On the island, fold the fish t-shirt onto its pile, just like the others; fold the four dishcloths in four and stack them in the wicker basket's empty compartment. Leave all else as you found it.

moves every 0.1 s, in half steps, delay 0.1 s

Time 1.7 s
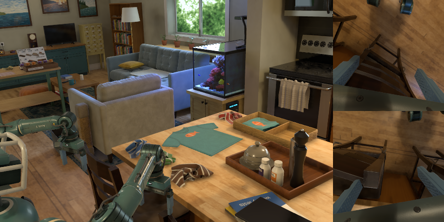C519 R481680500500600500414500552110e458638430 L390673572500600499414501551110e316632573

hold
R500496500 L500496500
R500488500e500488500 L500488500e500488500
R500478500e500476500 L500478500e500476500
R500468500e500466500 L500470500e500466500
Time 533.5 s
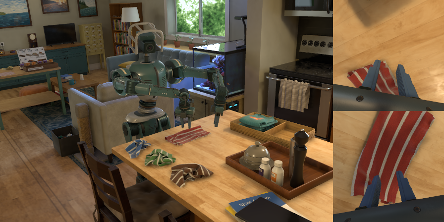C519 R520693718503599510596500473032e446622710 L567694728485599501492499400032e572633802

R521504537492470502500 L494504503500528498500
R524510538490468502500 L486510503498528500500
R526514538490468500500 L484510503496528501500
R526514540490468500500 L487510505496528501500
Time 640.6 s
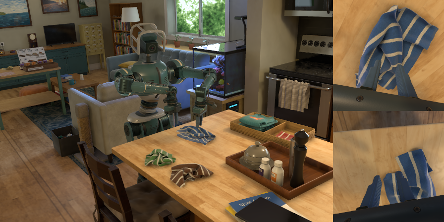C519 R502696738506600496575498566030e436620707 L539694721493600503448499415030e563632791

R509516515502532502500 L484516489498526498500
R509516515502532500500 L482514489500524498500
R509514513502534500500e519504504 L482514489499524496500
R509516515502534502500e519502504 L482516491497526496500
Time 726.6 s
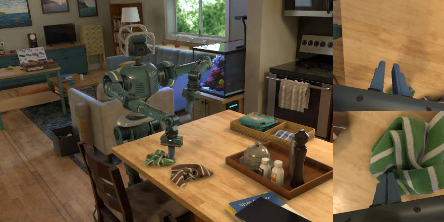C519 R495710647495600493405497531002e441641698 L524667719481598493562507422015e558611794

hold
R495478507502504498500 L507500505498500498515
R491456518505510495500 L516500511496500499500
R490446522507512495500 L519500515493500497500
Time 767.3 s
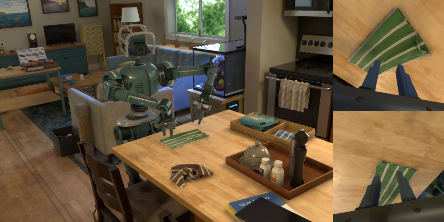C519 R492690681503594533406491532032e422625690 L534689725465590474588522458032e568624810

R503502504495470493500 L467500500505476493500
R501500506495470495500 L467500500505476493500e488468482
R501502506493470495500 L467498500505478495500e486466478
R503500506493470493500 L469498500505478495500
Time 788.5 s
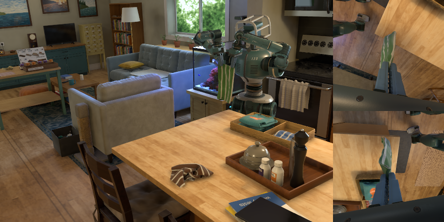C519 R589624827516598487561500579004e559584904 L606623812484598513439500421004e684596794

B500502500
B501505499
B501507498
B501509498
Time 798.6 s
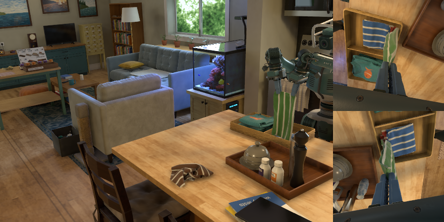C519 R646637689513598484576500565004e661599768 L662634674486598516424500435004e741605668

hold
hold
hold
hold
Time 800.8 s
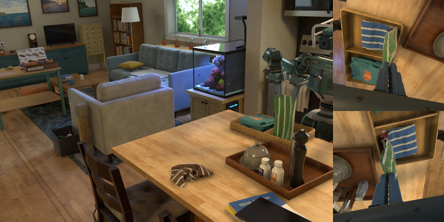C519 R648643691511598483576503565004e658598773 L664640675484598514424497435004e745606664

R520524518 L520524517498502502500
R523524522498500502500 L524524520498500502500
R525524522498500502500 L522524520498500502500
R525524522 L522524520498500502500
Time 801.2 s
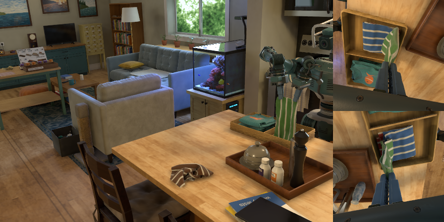C519 R654648695509598481575506565004e654597781 L669646679482598512424494435004e750608659

R523524522498500502500 L524524520498500502500
R525526522 L524526520498500502500e524502487
R524524520498502502500 L522526520498502502500
R524524520496502503500e494492524 L522524520498502502500
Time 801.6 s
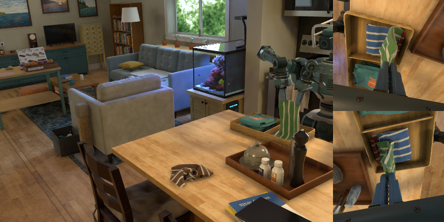C519 R659654700508598479576508565004e652597786 L674652684480597511424492435004e755609656

R523524522e496490521 L522524518498500502500
R523526522498500502500 L524526518498500502500
R524526520 L524526520498500502500
R524524520498500502500 L522524520
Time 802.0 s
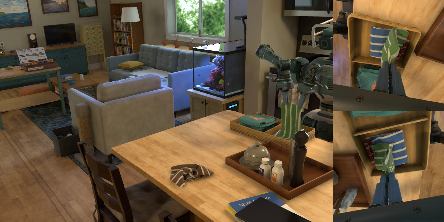C519 R665659705506597478576510565004e651595791 L679657688478597509425490435004e759611654

R523522522 L524524520
R523522522 L525522522498500500500
R525524522 L525522522
R525524522e502494510 L524522520
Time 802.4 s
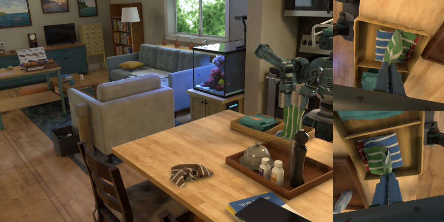C519 R670665710505597477575511565004e650595794 L684662692478597508425489435004e762612652

R522524520498500502500 L524524520
R522522520 L524524520500502502500e513500495
R525524522 L524524520e513500495
R525524522 L522522520498500502500
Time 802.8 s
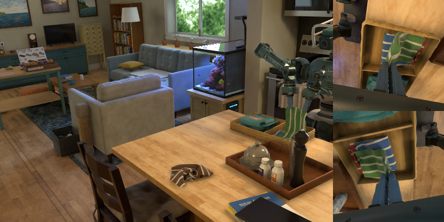C519 R675670714505597476575512565004e650594795 L690668697477597508424488436004e765613651

R524522520498500502500 L523522522
R522522520 L525522522
R523524522 L524524520
R523524522 L524524520
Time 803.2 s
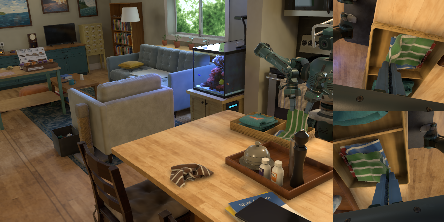C519 R681675719504597476575513565004e650594796 L695673702477597508425487435004e766615651

R522522518498500500500 L522522520498500502500
R514512511 L513512512
Re506492499 L505504503500500500500
hold
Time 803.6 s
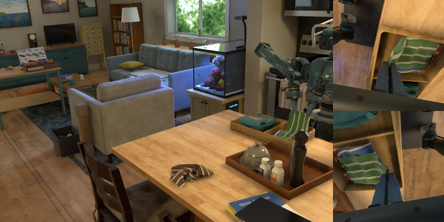C519 R684678722503597475575514565004e651593796 L698676704476597507425486435004e766616650

hold
R500500500
hold
R500500498
R493502493504500497500 L495502495503500495500
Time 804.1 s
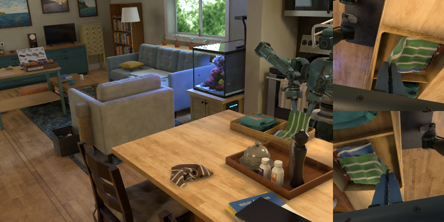C519 R684678721504597475575514565004e651593796 L698676704476597507425486435004e766616650

R487502486509500492500 L487504488506500491500
R484504483510500490500 L485506485506500489500
R482504483508500490500 L485506485506500489500
R480502482508500488500 L482504481508500488500
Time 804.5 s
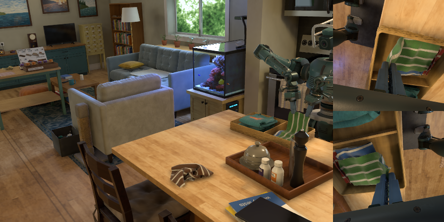C519 R680679718510598481575505565004e649597793 L695677701484598512424496435004e764617651

R477502478510500488500 L477502478510500488500
R475504476510500488500 L473504479510500488500
R475502476510500488500 L473504477508500488500e479506506
R476506480508502490500 L476508480508500490500e481506506
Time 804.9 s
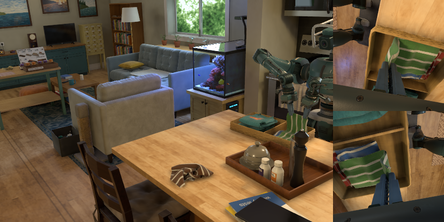C519 R675679713519597489575493565004e647604789 L690678696493598519425507435004e760620652

R480512483507502493500 L480512482507500493500
R482514483505500493500 L480514483505500493500
R480512483505500493500 L480514483505500493500
R480512483507500493500 L480514483507500493500
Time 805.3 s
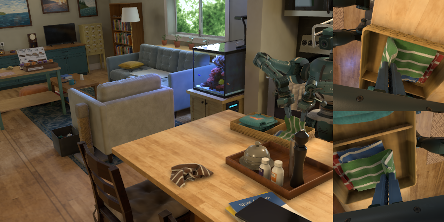C519 R670682709525597493575485564004e646609785 L685680692499597524425515435004e755622653

R482514483507500495500e505516475 L481514485507500495500
R482516483505500495500e505516475 L483516485505500495500
R482518483505500493500e504522477 L483518485505500493500
R481520485505500493500 L482522483505500493500
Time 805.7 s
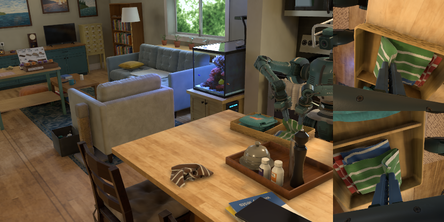C519 R666686706530595498574478564004e647613779 L681684689504596528426522436004e751626654

R480522483507500493500 L480522483505500493500
R482520483507500493500 L483520485507500493500
R485520485505500493500 L483520485507500493500
R485518487505500495500 L485520487505500495500
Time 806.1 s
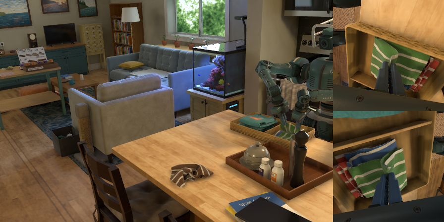C519 R662690702535594502572471563004e649620774 L677688685509594533427529438004e746630657

R488518490505500495500 L488518492503500495500
R488518490 L490516492503500495500
R488516490504500497500 L490518492503500495500
R490516492505500495500 L488518490503500495500
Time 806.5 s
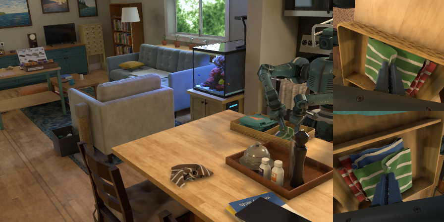C519 R659694700538592505571467562004e651625769 L675692683512593536429533438004e742633659

R492516491503500495500 L490516490503500495500
R495510495502500498500 L493510495
R498502498 L498504498
L500500500500500500500
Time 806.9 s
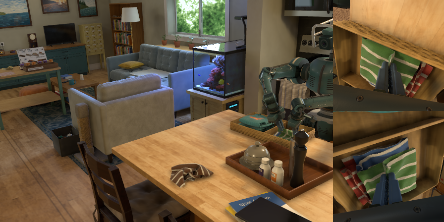C519 R658696699540591507571464561004e652628766 L673695682514592537429535439004e739635661

hold
R500502498
R495504497502500498500 L497502496502500498500
R493506495 L493506493
R492508491502500498500 L490510492502500498500
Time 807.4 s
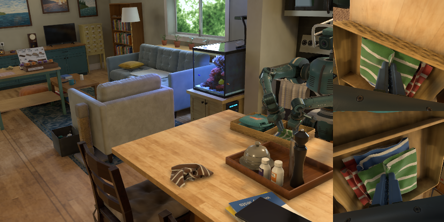C519 R658697698541591508570463561004e653630765 L673695681515591538430537439004e738636662

R492510491502500498500 L490510492502500498500
R490510492502500498500 L490510490504500497500
R490508492502500498500 L490510492
R493506493 L491508494
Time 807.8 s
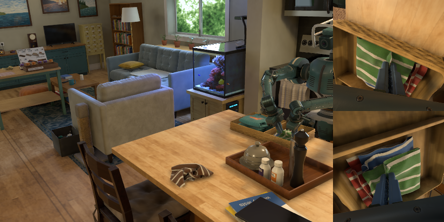C519 R656699697542590509570462561004e657633761 L670697679516590540430539440004e735638665

R495506495502500500500 L493506495500500498500
R493506495 L495506495502500498500
R495506495502500498500 L495506493
R495506495 L495506495
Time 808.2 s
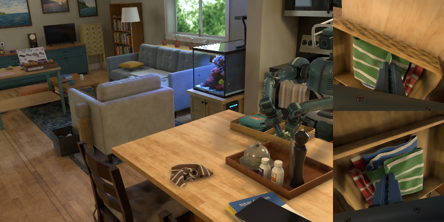C519 R654700695543590510569461560004e660636757 L669698678517590540431540440004e732639668

R495506495 L495506495500500498500
hold
R498502498502500500500
hold
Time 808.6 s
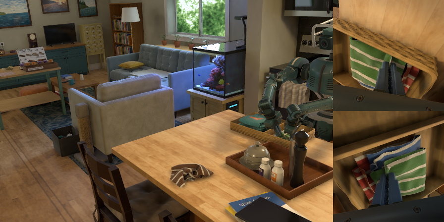C519 R653701694544589510569460560004e663638755 L668699677518590540431541440004e731640669

R502500500
L500500500502500500500
hold
hold
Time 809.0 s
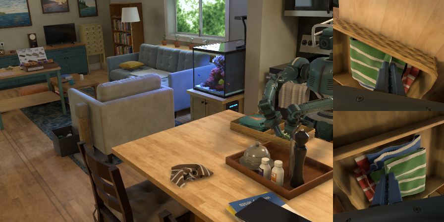C519 R653701694544589510569459560004e663638755 L668699677518590541431541441004e731640670

R500500500500500500511 L500500500500500500511
hold
hold
hold
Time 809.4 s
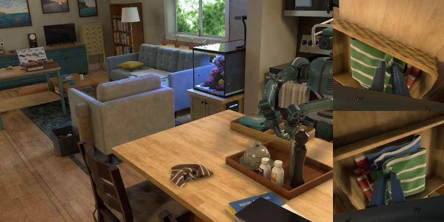C519 R653701694544589510569459560015e663638755 L668699677518590541431541441015e731640670

hold
hold
R497500496496500503500 L495500497496500503500
R492500491495500505500 L490498492495500505500
R488498492495500505500 L490498490495500505500
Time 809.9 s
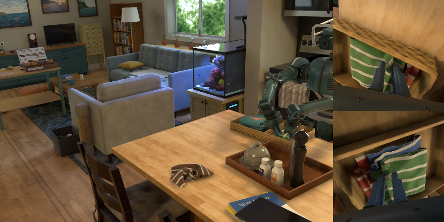C519 R653701694542590509570461560015e662638755 L667699677517590539430539440015e731640670

R490500492495500505500 L490498492495500507500
R490498492495502505500 L490500492495500507500
R490498492495500505500 L490498492495500505500
R493492493495500507500 L493492495495500505500
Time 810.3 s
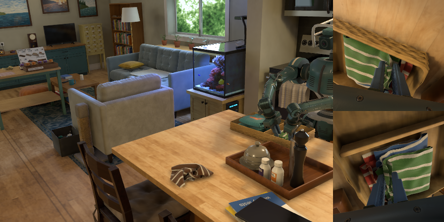C519 R650701692539592505571466561015e662637755 L665699675513592536429534439015e731639669

R497486496495500507500 L496486499495500507500e512478487
R498482498495500505500 L498482498495500507500e509478486
R498482500495500505500e484474513 L498480498495500505500
R498482498495500505500 L498482498497500505500
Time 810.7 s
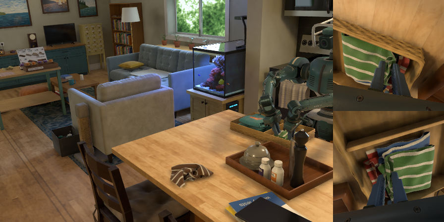C519 R650698691535594502573472563015e658632759 L664696674508594532427528437015e733635667

R498476500495500507500 L500478498495500507500
R504468509495500507500 L511468502495500507500
R508454519493500507500 L519452504495500507500
R511448524493500507500 L525448505493500507500
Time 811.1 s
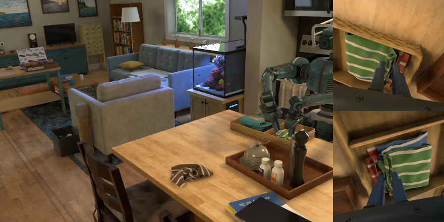C519 R650691692530595498574478564015e653623766 L665690674504596529426522437015e739629662

R511448526495500505500 L526448507493500505500
R511448524495500505500e488450541 L526448507495500505500
R509448525495500507500 L526448507495500507500
R511448526495500507500 L525446505495500507500
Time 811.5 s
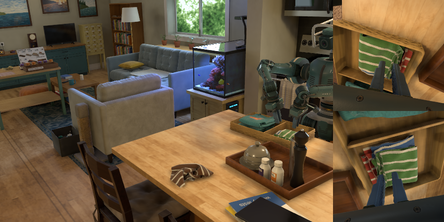C519 R652680698525597494575485565015e650612776 L671678676499597524425515436015e747623657

R511448526493500507500 L525446505493500507500
R509448525495500507500 L526448507493500505500e533468490
R509452523495500505500 L524452508495500505500e529470492
R507472513 L515472503e518480497
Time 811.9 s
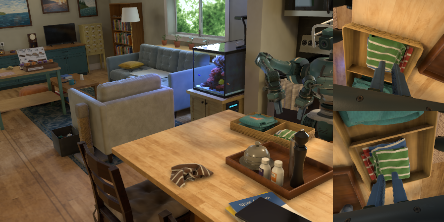C519 R655668703519598489576492565015e648604785 L677666678494598519425508435015e754616655

R503492504 L504492501
hold
hold
hold
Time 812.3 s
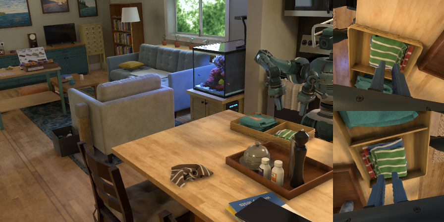C519 R655666704519597488576493565015e648603785 L678664678493598519424507435015e755615655

B500499500
R500500500 B500497501
B499495502
L500500500 B498492502
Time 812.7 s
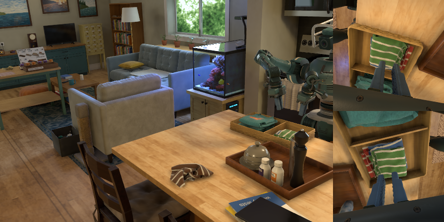C519 R655666705519597489576493565015e648603786 L678664678493598519425507435015e755615656

B498490502
B498488503
B498486504
B497484504
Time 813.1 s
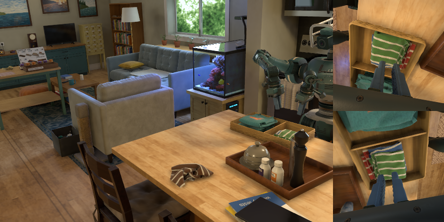C519 R653666708519597489575493566015e645603790 L676664682493598519425507434015e753615660

B497482504
B497480505
B497478506
B496476506
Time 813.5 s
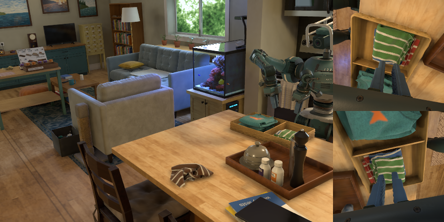C519 R650666714519597489574493567015e641603796 L674664688493598519426507433015e751615668

B495474506
B495473506
B495472507
B495470508
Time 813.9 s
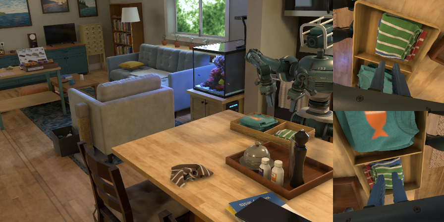C519 R645666722520597489573493568015e634603804 L670664697492598519427507432015e747615678

B495468508
B495467508
B495466508
B494465509
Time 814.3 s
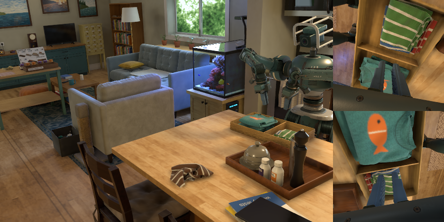C519 R639666732520597490571493570015e626603813 L664664707492598519429507430015e742615691

B494464509
B494463509
B494462510
B494462510
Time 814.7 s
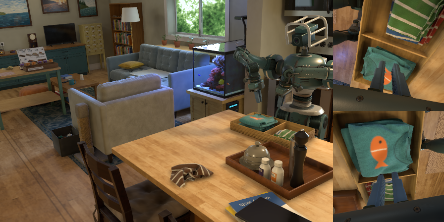C519 R633666743520597490569493572015e617603824 L658664718491598518431507428015e736615704

B494461510
B494461509
B493460510
B493460510
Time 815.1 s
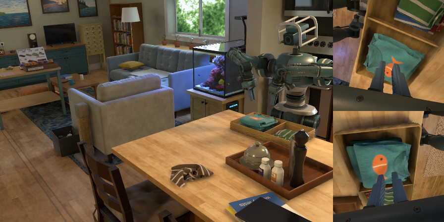C519 R625666754520597491567493574015e606603835 L651664730491598518433507426015e729615719

B494461510
B494461510
B493461510
B493461509
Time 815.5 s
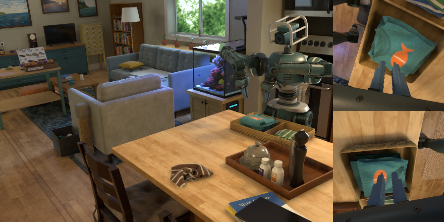C519 R617666765521597492564493576015e596603846 L643664743490598518436507424015e722615734

B494462509
B494462509
B494463509
B494464509
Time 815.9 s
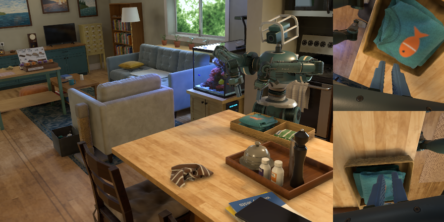C519 R608666776521597492562493578015e585603856 L636664754490598517438507422015e715615747

B494465509
B495466509
B495467509
B495468508
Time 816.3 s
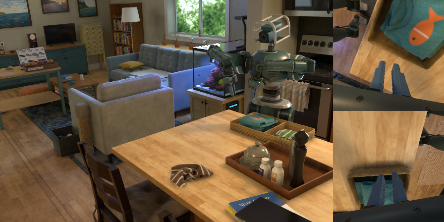C519 R600666786521597493560493580015e575603864 L629664764489598517440507420015e708615760

B495469507
B495471507
B495473507
B496474507
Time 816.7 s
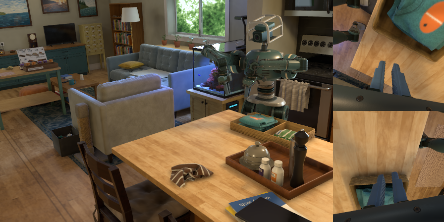C519 R593666794521597493558493581015e567603872 L622664773489598517442507419015e702615770

B496476506
B496478505
B497480505
B497481505
